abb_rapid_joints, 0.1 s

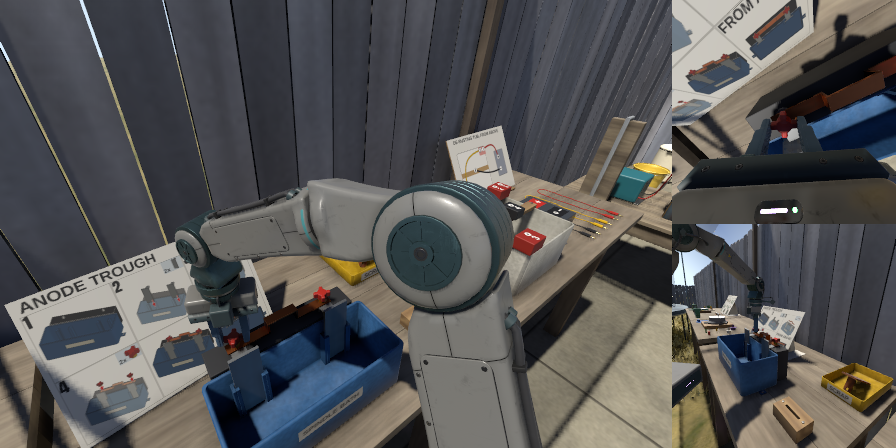R joints -17 26 43 97 -19 65 49, 387 375 163, 0 0 -100, 28 -96 0, 37. Torso joints 432. Base. Camera 12 156 657, 84 6 -53, 7 -100 0
MoveAbsJ [-16.9,26.2,42.7,96.7,-19.2,64.9,48.5], vmax, fine, tool0;
g_MoveTo 36.7;
Set_torso [432.2];
Set_base [0.0,0.0,0.0];

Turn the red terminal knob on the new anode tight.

MoveAbsJ [-22.1,24.8,35.3,96.4,-15.6,64.4,74.3], vmax, fine, tool0;
g_MoveTo 0.0;
